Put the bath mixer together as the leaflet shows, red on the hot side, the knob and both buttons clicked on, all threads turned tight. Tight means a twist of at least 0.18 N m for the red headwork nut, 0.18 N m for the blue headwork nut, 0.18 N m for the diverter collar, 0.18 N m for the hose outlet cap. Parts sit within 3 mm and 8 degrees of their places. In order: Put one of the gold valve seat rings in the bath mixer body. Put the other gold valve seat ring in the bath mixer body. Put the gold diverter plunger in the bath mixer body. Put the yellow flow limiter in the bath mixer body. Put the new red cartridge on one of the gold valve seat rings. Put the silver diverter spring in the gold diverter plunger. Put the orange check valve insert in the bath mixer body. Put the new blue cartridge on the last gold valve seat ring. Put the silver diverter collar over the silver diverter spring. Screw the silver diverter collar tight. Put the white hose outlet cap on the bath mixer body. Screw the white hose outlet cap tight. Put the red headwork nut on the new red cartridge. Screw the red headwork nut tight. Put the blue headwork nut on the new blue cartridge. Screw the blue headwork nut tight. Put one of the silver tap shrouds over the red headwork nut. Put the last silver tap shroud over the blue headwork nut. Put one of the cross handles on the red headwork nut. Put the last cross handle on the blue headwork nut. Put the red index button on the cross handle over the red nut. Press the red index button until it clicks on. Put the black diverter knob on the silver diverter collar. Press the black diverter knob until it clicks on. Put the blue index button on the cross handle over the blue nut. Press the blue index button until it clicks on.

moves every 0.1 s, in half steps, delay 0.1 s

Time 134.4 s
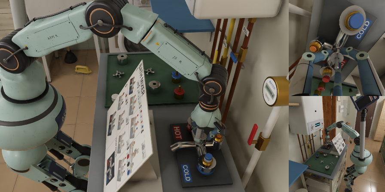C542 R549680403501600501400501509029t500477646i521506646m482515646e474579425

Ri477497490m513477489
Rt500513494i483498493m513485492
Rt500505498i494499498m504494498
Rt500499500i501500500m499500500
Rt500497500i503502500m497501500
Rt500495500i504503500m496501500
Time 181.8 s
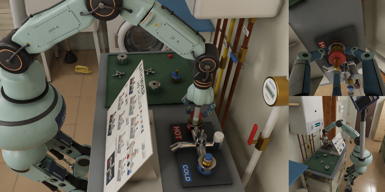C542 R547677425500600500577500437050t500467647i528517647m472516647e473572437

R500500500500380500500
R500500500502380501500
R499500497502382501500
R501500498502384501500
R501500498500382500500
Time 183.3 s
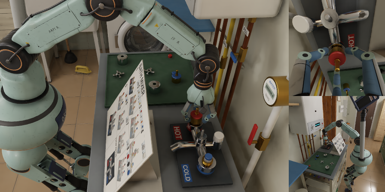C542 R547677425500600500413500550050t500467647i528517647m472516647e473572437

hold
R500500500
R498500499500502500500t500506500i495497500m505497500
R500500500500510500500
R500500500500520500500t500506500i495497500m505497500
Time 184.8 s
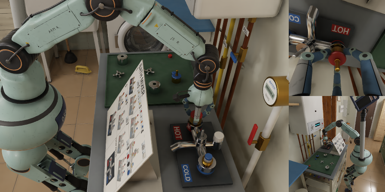C542 R547678425500600500543500590039t500474646i524514647m476515647e473572437

R500498500499614502500t500509497
R500498500497612501500
R500498500498614499500
R500498500500614500500
R499498497500614500500
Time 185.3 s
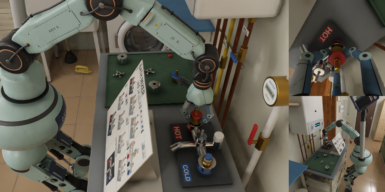C542 R547678425500600500599500517039t500473647i524513646m476514647e472572437

R501498498499614502500
R500498500497614501500
R500498500498616499500
R500498500498616499500
R501498498500614500500
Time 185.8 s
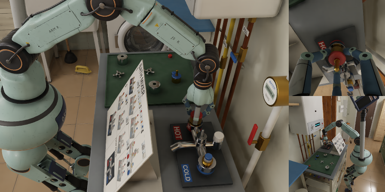C542 R547678425500600500563500422039t500473647i524513646m476514647e473572437

R501498498500614500500i487496495
R501498498498616499500
R500498500497616501500
R500498500500612500500
R501498498500612500500
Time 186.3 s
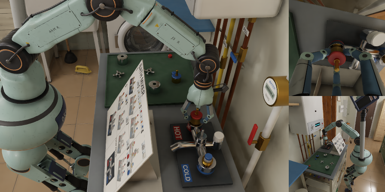C542 R547678425500600500461500408039t500473647i523514646m475513647e473573437

R498498499498614499500
R500498500497614501500
R500498500499606502500
R500498500500566500500i489494496m514494495
hold
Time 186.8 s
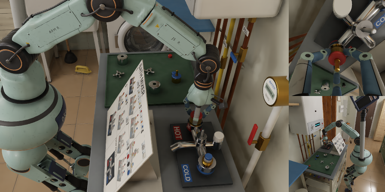C542 R547678425499600500401499486039t500473647i523514646m475514647e473573437

R500498500500504500500t500508497i490495496m512494495
Rt500507498i491496497m509495496
Rt500505498i493497497m507496497
Rt500502499i498499499m503498499
R500496500500492500500t500499500i501500500m499500500
R500498500500450500500t500497500i503501500m498501500
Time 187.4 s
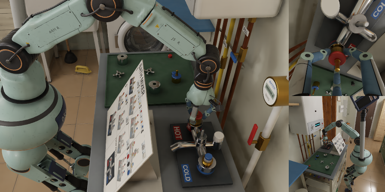C542 R547678425500600500400500496041t500473647i524515647m474515647e473573437

R500500500500406500500t500495500i504502500m496502500
R499502502500384500500m497502500
R499502502500380500500
R497500501502382501500m500501500
R498500499502380501500m501500500
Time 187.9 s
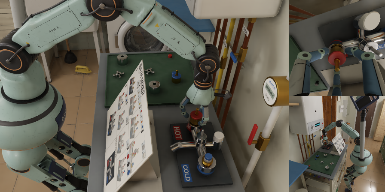C542 R547678425500600499442499418050t500467647i528516647m470517647e473573437

R500500500503382499500
R500500500503380499500
R500500500500378500500
R498500499500380500500m500500499
R498500499502380501500
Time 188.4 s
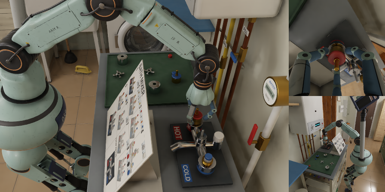C542 R547678425500600500558500419050t500467647i528517647m472517647e473572437

R498500499502382501500
R500500500500380500500
R500500500501378498500
R500500500502380501500
R501500498502380501500
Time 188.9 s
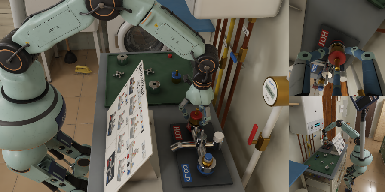C542 R547678425501600500600499506050t500467647i528517647m471517646e472572437

R501500498500380500500
R500500500500382500500
R500500500500380500500
R500500500502380501500
R501500498502380501500
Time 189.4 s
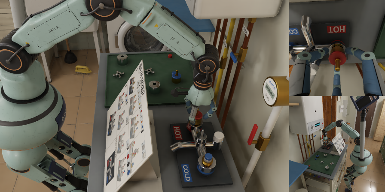C542 R547678425500600500528500596050t500467647i528517647m471517646e473573437

R503500499500380500500
R502500501501382498500
R500500500501380498500
R500500500500380500500
R500498500500390500500
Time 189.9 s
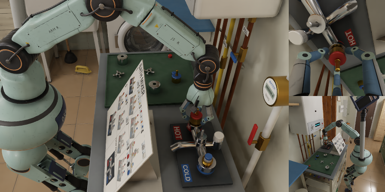C542 R547678425500600500433500574050t500467647i528517647m471517646e473573437

R502500501502430501500
R500500500500474500500
hold
hold
R500500500500510500500t500505500i496497500m504498500
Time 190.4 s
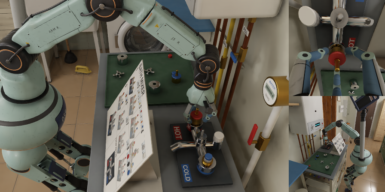C542 R547678425500600500408500540050t500467647i528517647m471517646e473573437

R500500500500520500500
R500500500500536500500t500505500i496497500m503498500
R500500500500556500500t500505500i495498500m499500500
R500500500500582500500t500501500i499500500m500499500
R500500500500600500500t500504498i494498498m505496498
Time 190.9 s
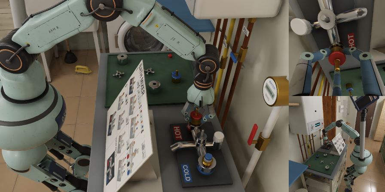C542 R547678425500600500428500569042t500473647i525514647m473516647e473573437

R500500500500610500500t500507497i490495496m510493497
R500500500499614502500t500509496i486494494m513492495
R500500500499616502500
R500500500498614499500t500508497m512493496
R500498500498614499500
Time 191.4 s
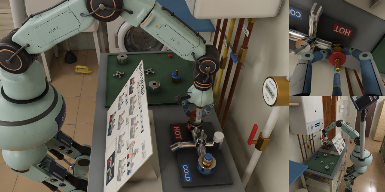C542 R547678425500600500523500597039t500474646i525513646m475515646e473573437

R500498500500614500500
R500500500500612500500i486496495
R500500500497614501500
R500498500497612501500
R501498498500616500500
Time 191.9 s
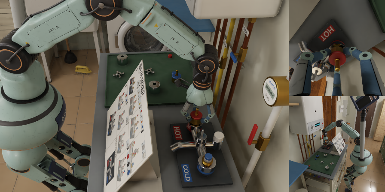C542 R547678425500600500599500517039t500474646i525512646m475515646e473572437

R501500498500614500500
R501500498500612500500
R501498498500614500500
R501498498499614502500
R501500498497614501500i485497495m511495496
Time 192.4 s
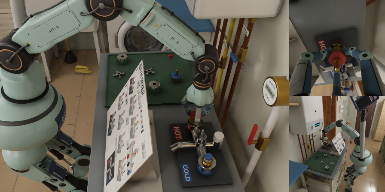C542 R547678426500600500563500422039t500473646i525512646m475515646e473573437

R501500498498614499500
R499498497500614500500
R499498497500614500500
R499500497497612501500
R499498497497614501500
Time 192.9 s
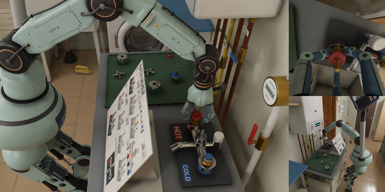C542 R547678426500600500472500404039t500473646i525512646m475515646e473573437

R499498497500614500500
R499500497500614500500
R498498499500614500500
R498498499497606501500
R498498499499566502500
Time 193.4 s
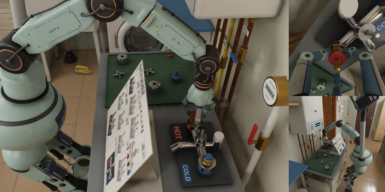C542 R548678425500600500402500478040t500473646i524513646m475515646e473573437

R498498499500522500500i486498495m513494495
hold
hold
R499498502500500500500t500506498i489498497m510496497
R499496502500492500500t500502499i496499499m503499499
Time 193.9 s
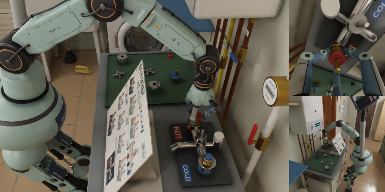C542 R548678425500600500400500497040t500473646i524513646m474515646e473573437

R497498501500450500500t500499500i501500500m499501500
R499500502500406500500t500497500i503501500m497502500
R499500502500386500500t500496500i504502500m497502500
R500500500502382501500m498501500
R500500500502380501500i502502500
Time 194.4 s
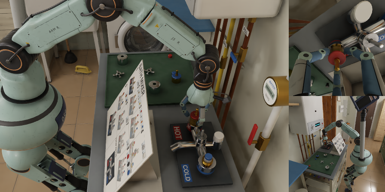C542 R547678425500600500425500434047t500469646i527515647m471516647e473573437

R500500500501382498500t500498500
R499500502501382498500i501501500
R497500501502380501500
R498500499502382501500
R499500497500382500500
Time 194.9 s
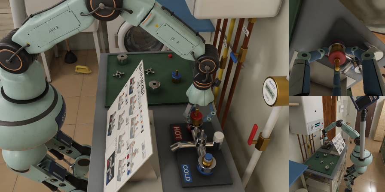C542 R547678425500600500536500407051t500467646i529516647m471516647e473573437

R500500500500382500500
R499500502502380501500
R500500500502382501500
R499500497500382500500
R499500497500380500500
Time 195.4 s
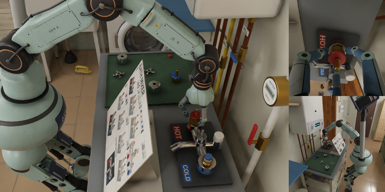C542 R547678425500600500598500479051t500467646i529516647m471516647e473572437

R500500500502380501500
R500500500502382501500
R501500498502382501500
R501500498501382498500
R500500500501380498500
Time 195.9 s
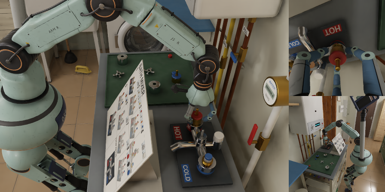C542 R547678425500600500552500585051t500467646i529516647m471516647e473573437

R500498500500382500500
R502500501500382500500
R502502501502382501500
R500500500500390500500
R501500498500432500500
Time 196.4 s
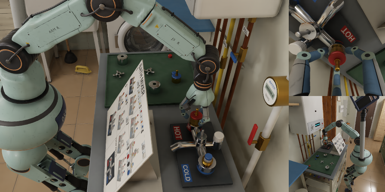C542 R547678425500600500457499590051t500467646i529516647m471516647e473573437

R500498500500474500500
R500500500
hold
R500500500500504500500t500504500i495498500m504498500
R500500500500510500500
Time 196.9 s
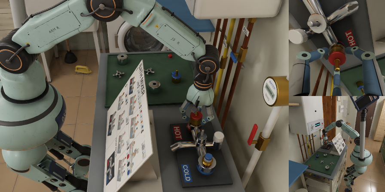C542 R547678425500600500440500580050t500467646i529516647m471516647e473573437

R500500500500520500500t500504500i495497500m504498500
R500500500500536500500t500504500i495497500m500500499
R500500500500554500500t500504501i499500500m499500500
R500500500500582500500t500504500
R500500500498608499500t500501499i496498498m502499499
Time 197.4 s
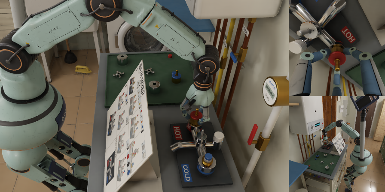C542 R547678425500600500481500598042t500473647i525514647m473516647e473573437

R500500500497616501500t500504498i490495497m507496498
R499500502500620500500t500508497i485492494m512493496
R500500500500618500500t500509497i484493494m512493496
R500500500500620500500
R500500500500620500500
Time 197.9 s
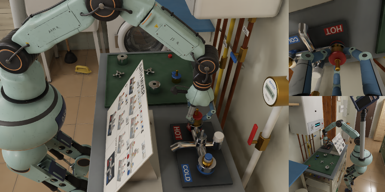C542 R547678425500600500571500570039t500474646i525513647m475514646e473573437

R500500500498620499500
R500500500497620501500m511495497
R501500498500618500500
R501500498500620500500
R501500498500622500500
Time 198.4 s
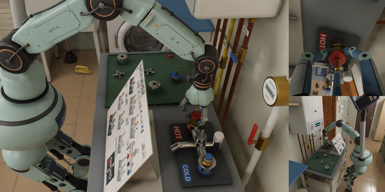C542 R547678425500600500594500466039t500474646i525512647m475514646e473572437

R501500498498620499500
R501500498497620501500
R501500498499618502500i483497494m509494496
R499500497500622500500i482500495m508492496
R499500497498622499500i481504495m508489496
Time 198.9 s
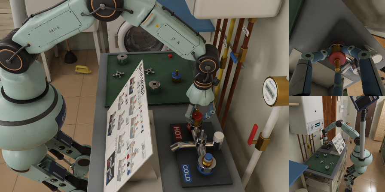C542 R547678426500600500512500401039t500474646i526507646m477518646e473573437

R499500497498622499500
R497500498500620500500i483503495m505485496
R497500501500614500500i485501495m503483496
R498500499499574502500
R499500502t500510496i489495496m506487496
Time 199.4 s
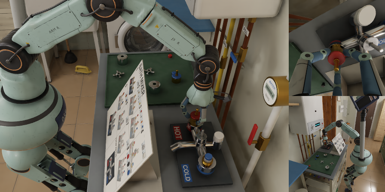C542 R547678425500600500419500441039t500473647i521515646m475514646e473573437

R499500502500506500500m509493496
hold
R500500500500502500500t500511495i485493494m511492495
R500500500500514500500t500514494i482491492m514490494
R500500500500532500500t500515494i482490491m515490493
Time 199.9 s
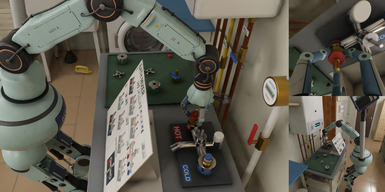C542 R547678425500600500416500446038t500473646i522514647m475513646e473573437

R500500500500566500500
R500500500500590500500m513487493
R498500499500568500500i479495491m511483493
Ri478501493m509478493
R501500503500506500500i478504493m508476492
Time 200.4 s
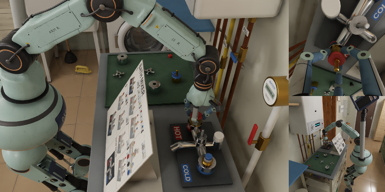C542 R547678425500600500400500496038t500474646i524505645m479521646e473573437

Ri477506493m507475492
Rt500511496i483501495m508482495
Rt500504499i494501499m503494499
Rt500499500i501500500m500501500
Rt500497500i503501500m497501500
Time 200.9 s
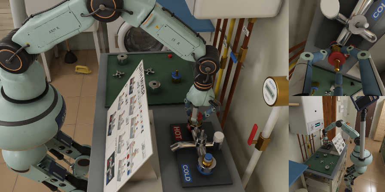C542 R547678425500600500400500496039t500473646i525506646m479522646e473573437

R499500502t500495500i503503500m495501500
Rt500484500i514513500m484505500
Rt500486501i516514500m486501501
Rt500491500i509512500m490499500
Ri501506500m496497500
